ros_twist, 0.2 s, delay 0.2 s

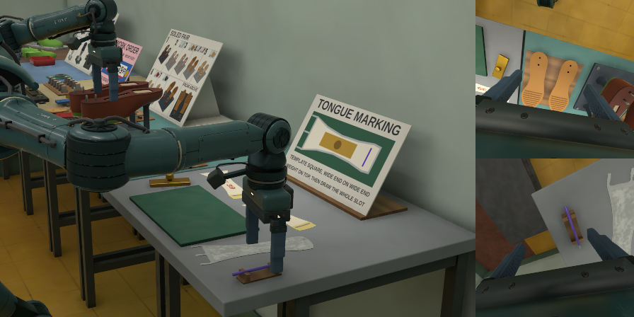R 433 -491 71, -1 0 -100, 20 98 -1, 110. L 427 273 205, 0 0 -100, 0 100 0, 110. Base. Camera -155 -1415 582, 48 83 -30, 87 -50 1

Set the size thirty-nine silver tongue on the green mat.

right_twist: {linear: {x: 0.000, y: 0.000, z: 0.000}, angular: {x: 0.00, y: 0.00, z: 0.00}}
right_gripper: {position: 0.110}
left_twist: {linear: {x: 0.000, y: 0.000, z: 0.000}, angular: {x: 0.00, y: 0.00, z: 0.00}}
left_gripper: {position: 0.110}
cmd_vel: {linear: {x: 0.062, y: 0.157}, angular: {z: -0.02}}
